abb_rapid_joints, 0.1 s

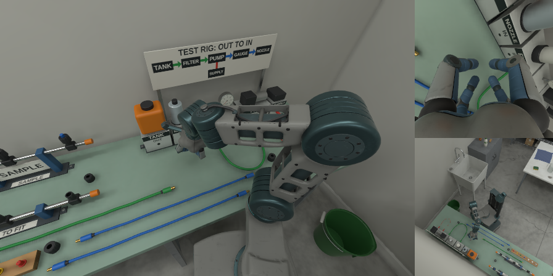R joints 13 -80 -14 129 32 45 102, 465 183 120, 44 7 -89, 44 -89 14, 38, tips 0 -29 158, 28 0 158, 0 28 157, -28 0 158. Torso joints 503. Base. Head -4 47. Camera 20 158 635, 68 -5 -73, -7 -100 0
MoveAbsJ [13.0,-80.2,-14.1,129.1,32.5,45.3,101.9], vmax, fine, tool0;
g_MoveTo 37.7;
Set_thumb [0.0,-28.7,157.6];
Set_index [28.5,0.0,157.7];
Set_middle [0.0,27.9,157.3];
Set_ring [-28.4,0.0,157.7];
Set_torso [503.0];
Set_base [0.0,0.0,0.0];
Set_head [-3.8,47.1];

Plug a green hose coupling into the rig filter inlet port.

MoveAbsJ [3.2,-81.6,-9.8,124.0,40.1,54.8,118.3], vmax, fine, tool0;
g_MoveTo 41.6;
Set_thumb [0.0,-30.4,157.6];
Set_index [30.4,0.0,157.6];
Set_middle [0.0,30.2,157.2];
Set_ring [-30.1,0.0,157.6];
Set_base [-0.1,0.0,0.0];
